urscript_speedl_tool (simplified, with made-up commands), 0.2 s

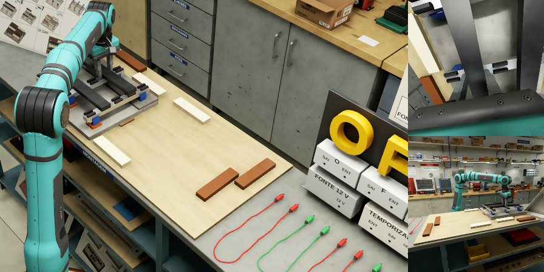R -292 1158 1643, 0 100 0, -71 0 -70, 37. Camera 2119, 3 66 75, 100 -5 0

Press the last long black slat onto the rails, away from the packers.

speedl(in_tool([0.001, -0.002, -0.050, 0.00, 0.00, 0.00]), a=5)
rq_move(192)
